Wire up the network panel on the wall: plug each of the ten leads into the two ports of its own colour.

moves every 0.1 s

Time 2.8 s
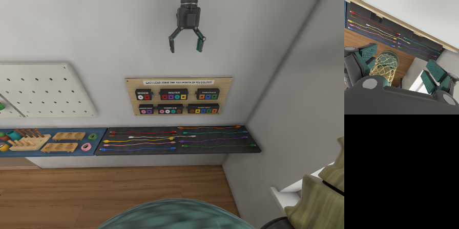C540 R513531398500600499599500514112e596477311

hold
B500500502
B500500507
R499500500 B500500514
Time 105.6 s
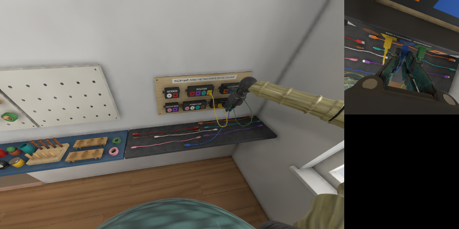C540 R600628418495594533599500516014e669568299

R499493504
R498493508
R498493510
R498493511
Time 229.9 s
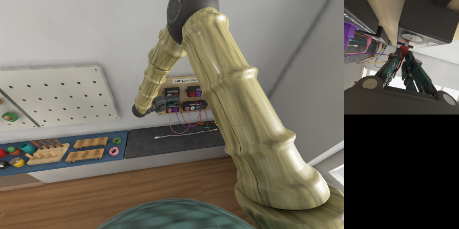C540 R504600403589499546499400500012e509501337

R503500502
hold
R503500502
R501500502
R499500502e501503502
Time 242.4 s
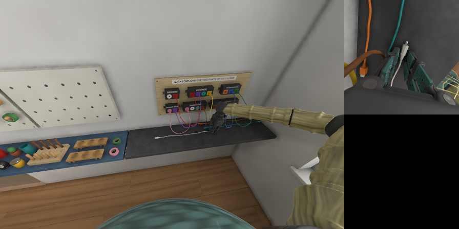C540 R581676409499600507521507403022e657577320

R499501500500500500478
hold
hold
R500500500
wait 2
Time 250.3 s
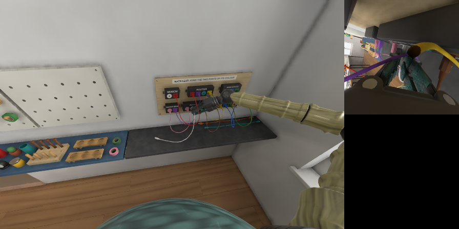C540 R538629410423562516564576509012e661574313

hold
R500499499
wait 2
R500499502
R499499505
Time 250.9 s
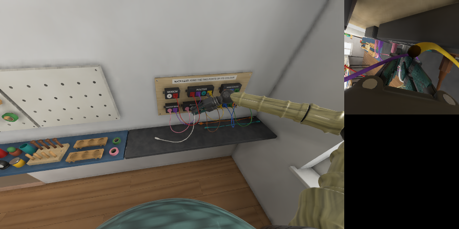C540 R537629410423562516564576510012e661574313

R499499503
R500499500500500499518
R500499499
R499499499
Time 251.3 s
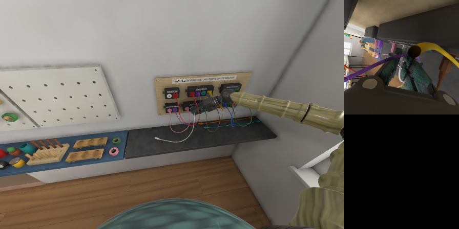C540 R537629410423562516564576510015e661574313

hold
R500500500
hold
hold
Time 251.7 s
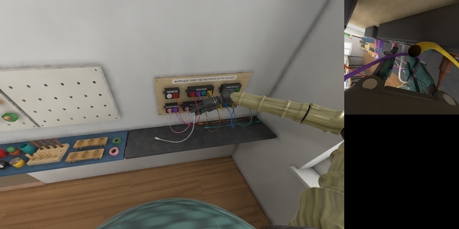C540 R538629410424563516564576510030e661574313

hold
R501498490e505505493
R504498479e511504483
R507498470
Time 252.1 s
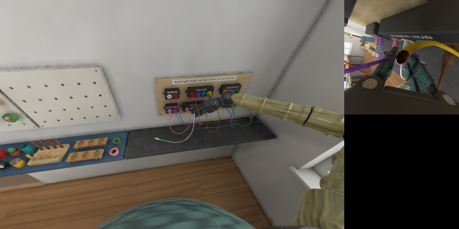C540 R538630406424563516564576510030e663576310

R507498466499500498500
R506498458498500494500
R506499451497501489500
R503500446497501486500
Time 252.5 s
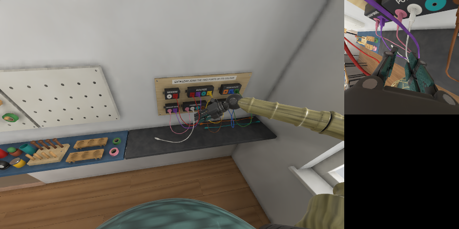C540 R542629388430569515571570507030e669573299

R497501445496501486500e507498484
R485502450496499487500
R474502456497496488500
R466501463499490489500
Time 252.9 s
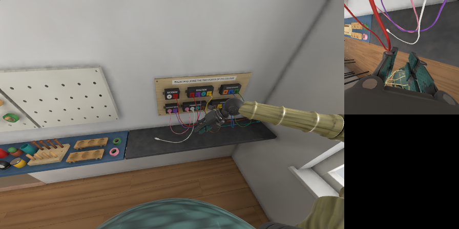C540 R538630369442581512582558505030e670571297

R462501468500485490500
R457502471500483491500
R453502473500483492500e464482553
R450503476500483492500e457483557
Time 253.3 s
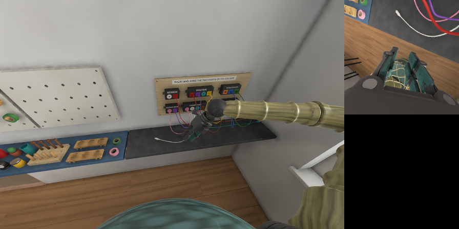C540 R519631354455589500586544526030e658564317

R448505480500484492500e450482559
R449510489500484492500e442485559
R452516498501483492500e439490555
R459521509501483492500e442496547
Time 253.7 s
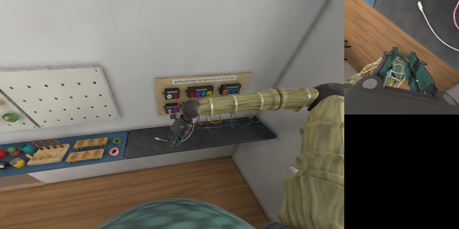C540 R498635348467594491582533547030e634557341

R464523517502482493503e444500540
R472523522504482493500e453501531
R479522524506483494503e459504524
R483523526507483494500e463504520
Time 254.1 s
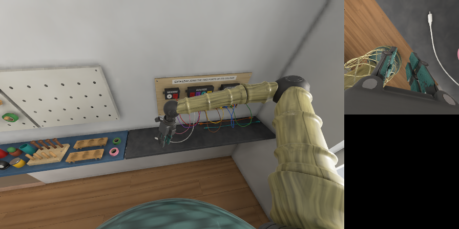C540 R485645357481597489569522569036e612558356

R485525530506483494500e464506518
R486527535506483494500e466507516
R488528538507483494504e468507514
R490530541507484494500e469510513
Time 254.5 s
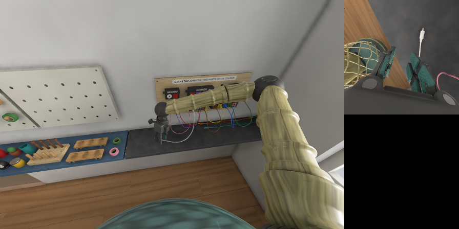C540 R478657371492599493550510586040e596561363

R492530542506485494500e472510511
R494524534505488496500e478509508
R497517524504492497500e486507505
R499508512503496499500
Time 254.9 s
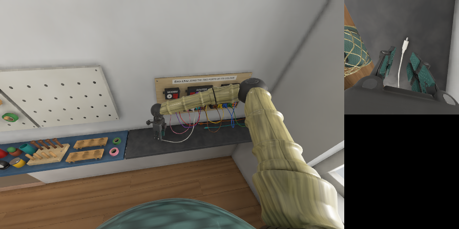C540 R475667385499600498533502594040e586565367

R500502504
R501499501501500500500
R501499500
hold
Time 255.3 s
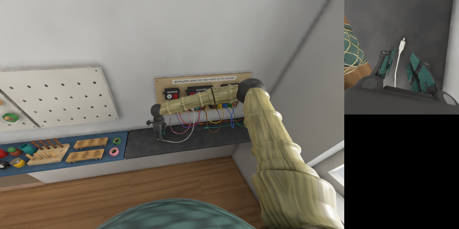C540 R475668387500600500532500595040e585565367

hold
hold
R498508498500500500482
R496516496
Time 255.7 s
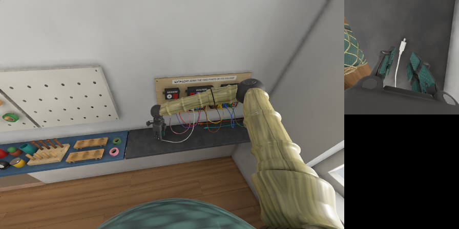C540 R475670386500600500532500595036e585566367

R496520496e496512502
R498517498e496513502
R500510499
hold
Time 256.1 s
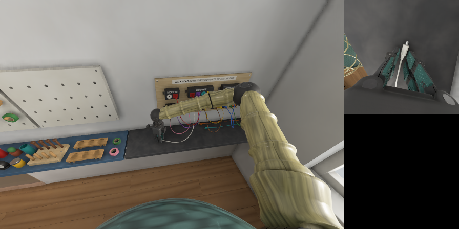C540 R474676385500600500532500595022e583570368

hold
R500500500500500500490
R500500500500500500479
hold
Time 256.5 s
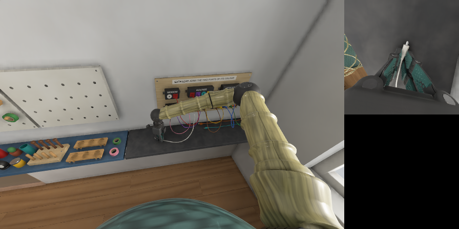C540 R474676385500600500532500595012e583570368

hold
hold
hold
R500498500
R500490500
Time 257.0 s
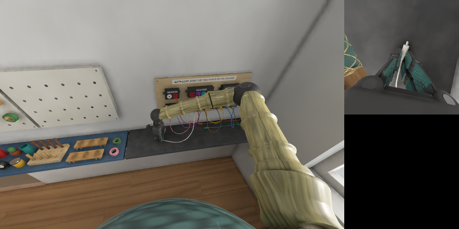C540 R474676385500600500532500595012e583570368

R500479499
R500471493500503500500e506484497
R501468486500507500500e508484496
R504465478500513500500e512479494
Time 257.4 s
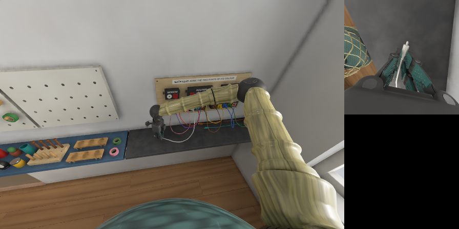C540 R474665382499600501537500593012e586563367

R507461473500517500500e515475492
R509457477499518500500e518472490
R512453486499518500500e520471488
R514451494499519500500e520473487
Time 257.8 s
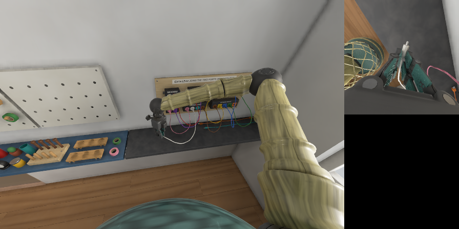C540 R478649374499600501557500582012e593551363

R515451499499519500500e520474486
R516449503499519500500e520474485
R517447505500519500500e520472483
R517448507500519500500e518474483
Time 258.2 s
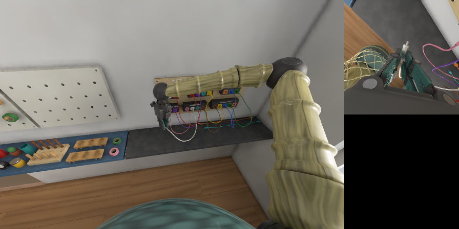C540 R486625374499600501580500560012e602540356

R517451509500519500500e516477484
R517452513500519500500e514478484
R517454516500518499500e512480485
R515459521500518499500e508483488
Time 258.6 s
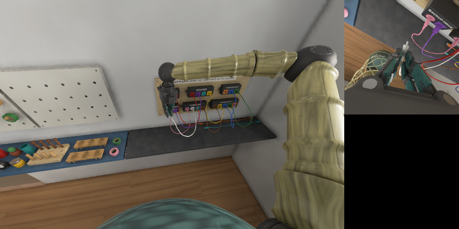C540 R493604380499600502593500536012e609530349

R513466526500518500500e504485491
R508477529500514500500e500492497
R504489528501507500500e495498502
R499497527501503500500e492501505
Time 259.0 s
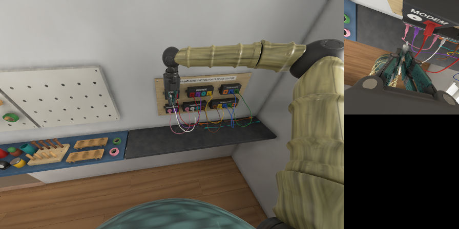C540 R497593391499600502599500517012e609527347

R497501522e492502505
R498502513e494502504
R499501504
hold
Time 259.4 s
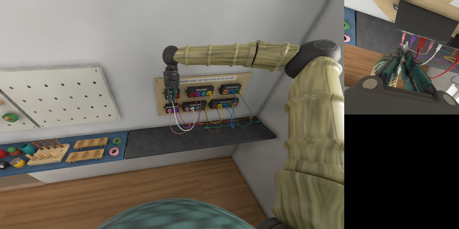C540 R496594398499600502599500516012e607528349

hold
hold
hold
R497505504500500499500
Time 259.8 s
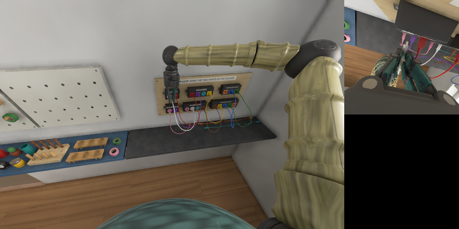C540 R496594398499600502599500516012e607528349

R495510509
R495512511499500499500
R497510509
R499504506
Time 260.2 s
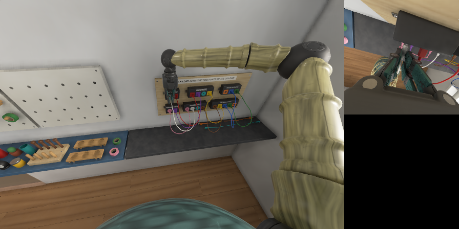C540 R495598402501600501599499516012e603529351

R499500505
hold
R499499503501500500500
hold
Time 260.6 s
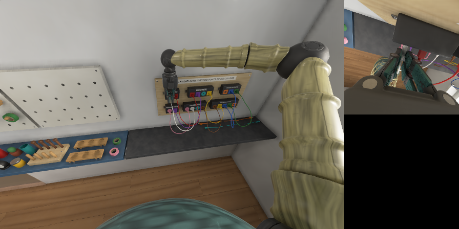C540 R495598402501600501599499516012e602529351

hold
R499499503
R499499505
R498498508e499504502
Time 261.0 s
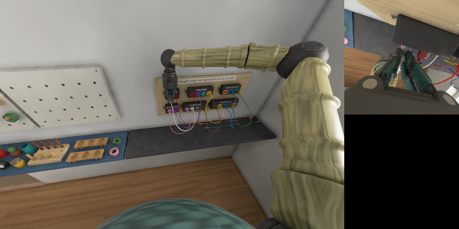C540 R494598403501600501599499516012e602529352

R498498510
R498498511
R498500509
R498502507
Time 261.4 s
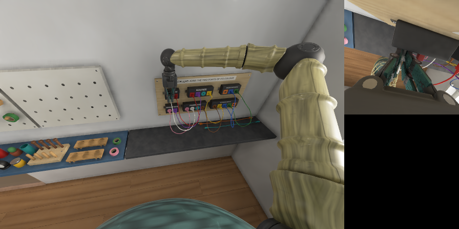C540 R494598405501600500599499516012e601530353

hold
R498501507
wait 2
R498500502
R499500498
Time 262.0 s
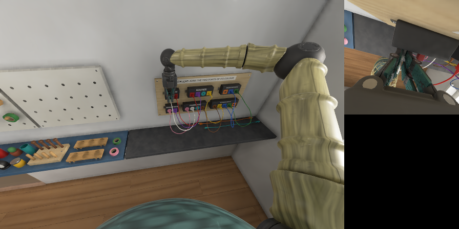C540 R494598404501600501599499515011e601530352

hold
R499500498
R499500498
hold
R499499499
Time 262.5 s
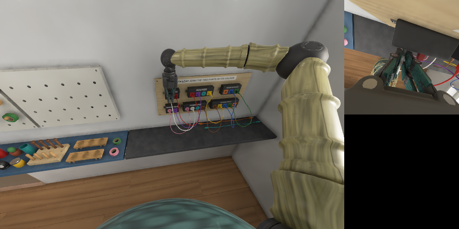C540 R494598404501600502599499516011e602529351

R499499503
R498499507
R499500504
R500500500501500500518e503503500
